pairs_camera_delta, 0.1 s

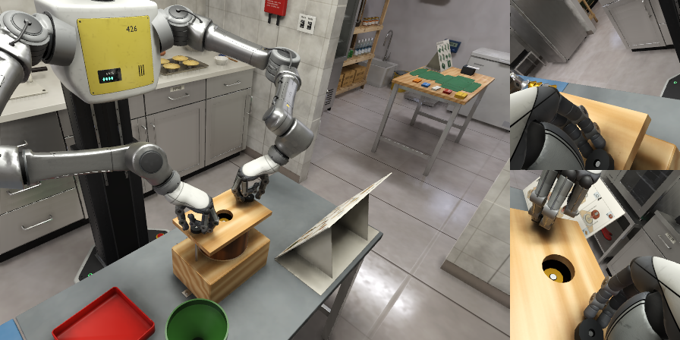R -156 146 848, -12 82 56, 99 10 6, 33, tips 15 26 134, 26 76 136, 7 75 135, -11 44 71. L -15 76 979, -9 83 54, 97 -5 25, 33, tips 15 -26 134, 26 -76 135, 6 -76 136, -11 -44 71. Base. Camera 865, 10 -83 -56

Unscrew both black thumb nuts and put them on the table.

R: position x=+2 y=+0 z=+2 rotation rx=-3.6 ry=+24.9 rz=+16.0 grip=-1 thumb thumb_x=+0 thumb_y=+0 thumb_z=+0 index index_x=+0 index_y=-1 index_z=+0 middle middle_x=+0 middle_y=+0 middle_z=+0 ring ring_x=+0 ring_y=+0 ring_z=+0 | L: position x=-1 y=+0 z=-2 rotation rx=-1.9 ry=+24.8 rz=+16.5 thumb thumb_x=-1 thumb_y=+0 thumb_z=+0 index index_x=+0 index_y=+0 index_z=+0 middle middle_x=+0 middle_y=+0 middle_z=+0 ring ring_x=+0 ring_y=+0 ring_z=+0 | base forward=+0 left=+0 turn_left=+0.0
